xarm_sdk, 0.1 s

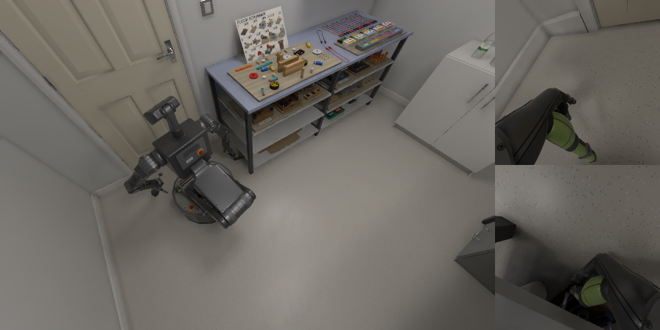R 86 -525 38, -36 -84 -41, 11 39 -91, 0, tips 15 39 124, 21 52 126, 6 53 126, -12 53 122, -27 49 109. L 334 275 77, -13 -13 -98, -70 -69 18, 70, tips 15 12 123, 15 -101 125, 6 -44 74, -10 -41 66, -22 -39 59. Base. Camera -843 290 1696, 41 -39 -83, -73 -68 -4
right.set_servo_cartesian([86.0, -524.8, 37.7, -114.0, -2.6, 158.2])
right.set_gripper_position(0)
right.move_thumb(15.1, 38.6, 123.6)
right.move_index(21.2, 52.4, 126.3)
right.move_middle(6.1, 52.5, 126.0)
right.move_ring(-12.2, 52.8, 121.7)
right.move_little(-27.4, 48.9, 109.4)
left.set_servo_cartesian([334.3, 275.5, 76.5, 169.5, 0.1, -45.0])
left.set_gripper_position(617)
left.move_thumb(14.8, 12.1, 123.0)
left.move_index(15.0, -101.4, 125.0)
left.move_middle(6.0, -43.7, 74.3)
left.move_ring(-9.9, -40.7, 65.7)
left.move_little(-21.6, -39.4, 59.0)
base.move(0.0, 0.0, 0.0)

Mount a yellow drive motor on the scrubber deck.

right.set_servo_cartesian([60.6, -519.2, 36.9, -114.2, -2.5, 157.9])
right.move_thumb(23.8, 85.6, 91.6)
right.move_index(17.0, 12.5, 100.3)
right.move_middle(4.8, 37.6, 117.1)
right.move_ring(-11.0, 43.7, 117.1)
left.set_servo_cartesian([334.3, 275.5, 76.5, 169.5, 0.2, -45.0])
left.move_index(15.0, -105.7, 123.3)
base.move(-0.1, 0.1, 0.0)
